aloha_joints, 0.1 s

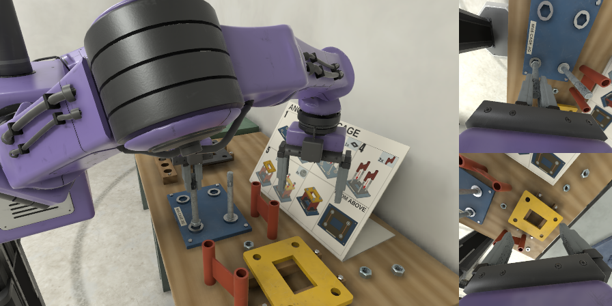R joints 143 53 37 101 90 93 -36, 500 -315 231, 0 0 -100, 64 -77 0, 94. L joints 115 6 71 106 -46 -81 20, 353 -69 150, 0 0 -100, 100 -10 0, 15. Torso joints 743. Base. Camera 145 -677 538, 41 80 -43, 89 -46 -1
[2.003, 0.097, 1.233, 1.853, -0.807, -1.415, 0.350, 0.16, 2.487, 0.918, 0.640, 1.769, 1.562, 1.632, -0.633, 1.00, 0.743, 0.000, 0.000, 0.000]

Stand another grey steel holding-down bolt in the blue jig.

[1.999, 0.097, 1.228, 1.857, -0.817, -1.408, 0.351, 0.00, 2.488, 0.919, 0.639, 1.770, 1.562, 1.632, -0.633, 1.00, 0.743, 0.000, 0.000, 0.000]
